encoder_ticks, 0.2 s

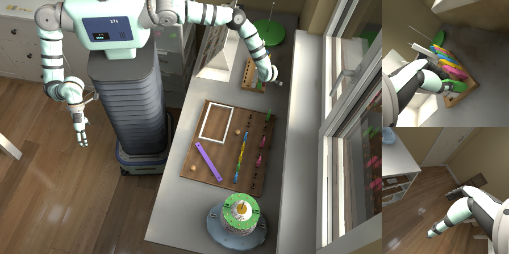R joints 33 14 -24 117 57 -135 87, 456 -100 293, 0 0 -100, 100 0 0, 81, tips 13 -10 103, 18 89 104, 3 90 105. L joints -8 83 -41 60 113 -91 165, 54 704 95, -6 -12 -99, 97 -24 -3, 2, tips 13 -32 105, 18 -46 106, 3 -47 105. Torso joints 367. Base. Camera 1124 334 1405, -52 -1 -85, 3 100 -3
2424,2203,1771,3374,2699,508,3041,81,13,-10,103,18,89,104,3,90,105,1954,2987,1585,2735,3330,1017,3926,2,13,-32,105,18,-46,106,3,-47,105,367,0,0,2048

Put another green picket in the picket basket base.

2424,2202,1771,3373,2699,507,3041,81,13,-10,103,18,89,104,3,90,105,1954,2986,1585,2733,3329,1018,3925,0,13,-33,105,18,-45,106,3,-46,105,367,0,0,2048
